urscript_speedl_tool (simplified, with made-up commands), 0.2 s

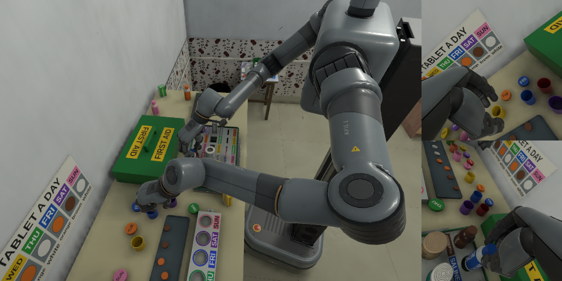R -91 703 608, 0 100 -1, -84 0 -54, 14, tips 17 30 123, 25 61 125, 6 60 124, -14 42 57. L -174 640 344, 0 100 0, 100 0 -9, 29, tips 17 -24 124, 26 -70 125, 6 -69 125, -13 -40 66. Base. Camera 833, -2 73 69, 100 2 0

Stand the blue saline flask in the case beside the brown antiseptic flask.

right: speedl(in_tool([-0.001, 0.000, 0.011, -0.02, 0.04, 0.00]), a=5)
right: rq_move(255)
right: set_thumb([0.000, 0.000, 0.000])
right: set_index([0.000, 0.000, 0.000])
right: set_middle([0.000, 0.000, 0.000])
right: set_ring([0.000, 0.000, 0.000])
left: speedl(in_tool([0.000, 0.000, 0.000, 0.00, 0.00, 0.00]), a=5)
left: rq_move(178)
left: set_thumb([0.000, 0.000, 0.000])
left: set_index([0.000, 0.000, 0.000])
left: set_middle([0.000, 0.000, 0.000])
left: set_ring([0.000, 0.000, 0.000])
set_base([0.000, 0.000, 0.00])
